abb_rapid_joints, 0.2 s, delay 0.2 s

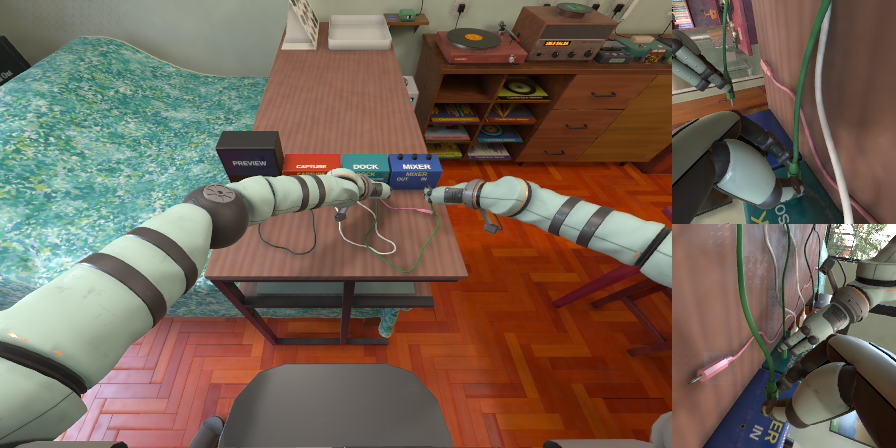R joints 48 66 -61 91 -74 17 73, 582 -257 69, 77 0 -64, 0 100 0, 1, tips 13 30 105, 13 50 106, 6 37 57. L joints 80 6 -97 42 69 -5 -34, 634 -120 31, 76 -6 -65, 9 100 1, 1, tips 10 -28 104, 17 -46 105, 6 -38 53. Torso joints 283. Base. Head 0 49. Camera 115 -1 572, 59 0 -81, 0 -100 0
T_ROB_R: MoveAbsJ [47.7,66.1,-61.4,90.5,-73.9,17.3,72.7], vmax, fine, tool0;
T_ROB_R: g_MoveTo 0.9;
T_ROB_R: Set_thumb [13.1,29.9,105.1];
T_ROB_R: Set_index [13.5,49.7,106.1];
T_ROB_R: Set_middle [5.5,37.2,57.1];
T_ROB_L: MoveAbsJ [80.4,6.4,-97.3,42.0,69.1,-5.3,-34.1], vmax, fine, tool0;
T_ROB_L: g_MoveTo 1.0;
T_ROB_L: Set_thumb [10.2,-28.4,104.5];
T_ROB_L: Set_index [16.8,-46.3,104.7];
T_ROB_L: Set_middle [5.9,-37.9,53.2];
Set_torso [283.3];
Set_base [0.0,0.0,0.0];
Set_head [-0.1,48.9];

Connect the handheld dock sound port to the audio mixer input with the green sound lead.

T_ROB_R: MoveAbsJ [48.0,66.8,-61.8,91.3,-74.2,16.9,73.5], vmax, fine, tool0;
T_ROB_R: g_MoveTo 0.3;
T_ROB_R: Set_thumb [13.8,36.3,102.9];
T_ROB_R: Set_index [14.2,44.2,103.6];
T_ROB_R: Set_middle [5.5,37.2,57.3];
T_ROB_L: MoveAbsJ [71.2,7.2,-73.7,45.3,58.0,-17.6,-41.1], vmax, fine, tool0;
T_ROB_L: g_MoveTo 0.6;
T_ROB_L: Set_thumb [17.2,-50.5,95.5];
T_ROB_L: Set_index [15.9,-33.0,98.9];
T_ROB_L: Set_middle [5.8,-37.9,53.1];
Set_torso [281.6];
Set_base [0.1,0.1,-0.1];
